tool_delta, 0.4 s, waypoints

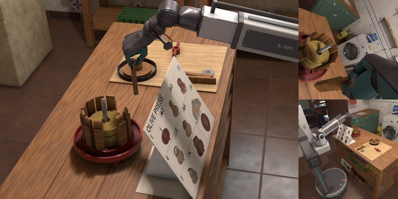R -91 853 1407, -5 94 33, -99 0 -16, 0, tips 16 42 121, 16 63 122, 7 32 71, -8 29 64, -17 31 57. Base. Camera 1137, -3 58 81, 100 5 0

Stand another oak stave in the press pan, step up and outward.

R540535459482502451500t501508496i501492498m500500499r500500499l501500502 B500500500
